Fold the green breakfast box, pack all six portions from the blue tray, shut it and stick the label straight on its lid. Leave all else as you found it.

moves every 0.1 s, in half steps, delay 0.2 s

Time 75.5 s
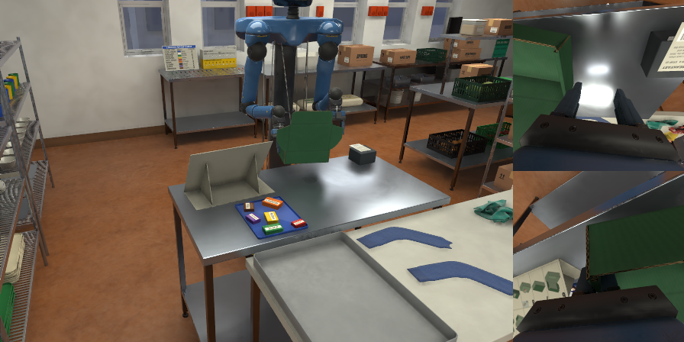C525 R534707754508587451599500517014e486667847 L614685772506593463599500517060e604668863

B480459503
B480458503
B480459503
B480460503
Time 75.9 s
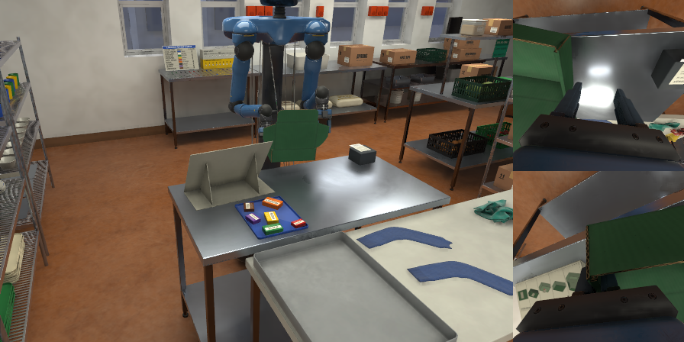C525 R516707759509587451598500518014e468667852 L596685778507593463598500518060e585668869

B482463503
B484467502
R502500499 B486472502
B488477502
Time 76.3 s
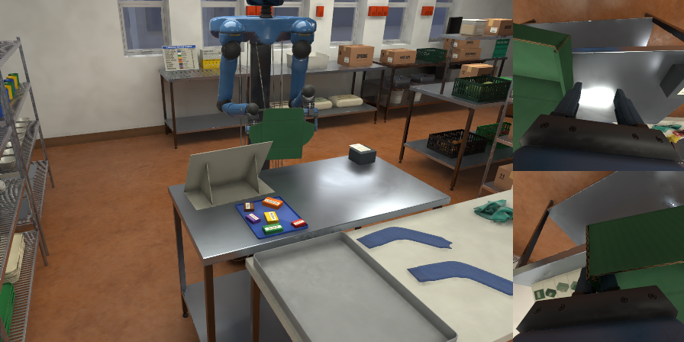C525 R498706764509587451598500519014e449667856 L577685784507593463598500519060e566668875

B491482501
B494489501
B498495501
B500497500
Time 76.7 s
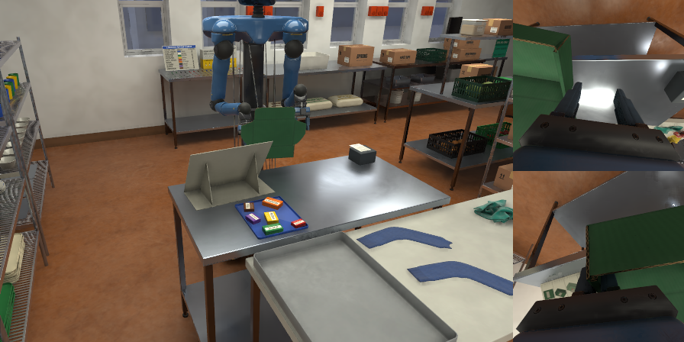C525 R488707767509587451598500519014e437667860 L568685788507593463598500519060e554668878

B501495500
B501492501
B501488501
B501483501
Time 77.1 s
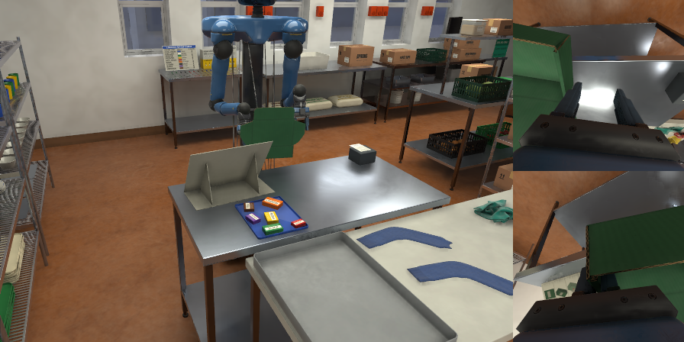C525 R487707767509587451598501519014e435667859 L567685787507593464598500520060e552668878

B501480501
B502477502
B503473502
B503469503
